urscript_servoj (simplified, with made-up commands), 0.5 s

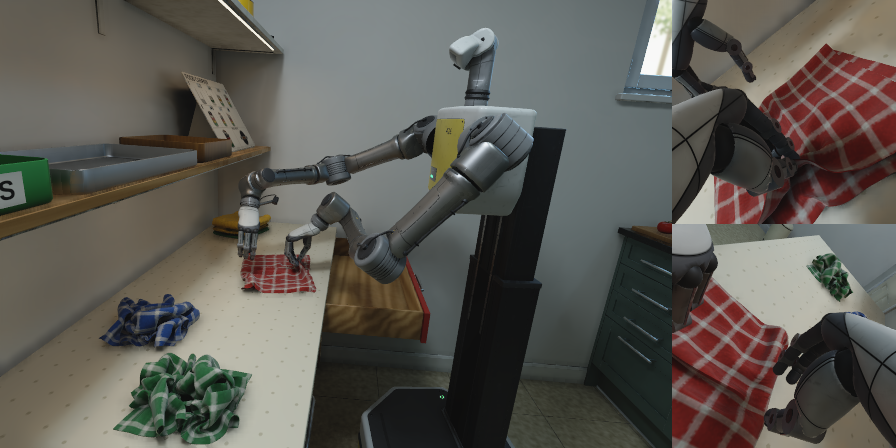R joints 54 36 -53 77 91 -65 -60, 693 -126 881, 9 -1 -100, -10 99 -2, 38, tips 14 23 134, 26 78 136, 6 77 136, -11 76 131. L joints 39 1 -70 90 -2 -92 80, 533 -149 847, 2 0 -100, -100 2 -2, 0, tips 19 -50 132, 25 -58 135, 7 -55 133, -11 -53 132. Torso joints 801. Base. Camera 514 1059 1313, -8 -96 -26, -100 7 7
right: servoj([0.9447, 0.6350, -0.9229, 1.3429, 1.5897, -1.1404, -1.0482])
right: rq_move(162)
right: set_thumb([0.014, 0.023, 0.134])
right: set_index([0.026, 0.078, 0.136])
right: set_middle([0.006, 0.077, 0.136])
right: set_ring([-0.011, 0.076, 0.131])
left: servoj([0.6784, 0.0119, -1.2286, 1.5718, -0.0273, -1.6073, 1.3973])
left: rq_move(255)
left: set_thumb([0.019, -0.050, 0.132])
left: set_index([0.025, -0.058, 0.135])
left: set_middle([0.007, -0.055, 0.133])
left: set_ring([-0.011, -0.053, 0.132])
set_torso([0.801])
set_base([0.000, 0.000, 0.0000])

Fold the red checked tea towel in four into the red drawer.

right: servoj([0.9414, 0.6401, -0.9228, 1.3574, 1.5873, -1.1400, -1.0379])
right: rq_move(166)
right: set_thumb([0.014, 0.024, 0.134])
right: set_index([0.025, 0.077, 0.135])
right: set_middle([0.007, 0.077, 0.136])
left: servoj([0.6634, 0.0112, -1.2473, 1.5233, -0.0553, -1.5469, 1.4186])
left: set_thumb([0.022, -0.079, 0.115])
left: set_index([0.021, -0.037, 0.125])
left: set_middle([0.006, -0.047, 0.130])
set_base([0.000, 0.000, 0.0003])
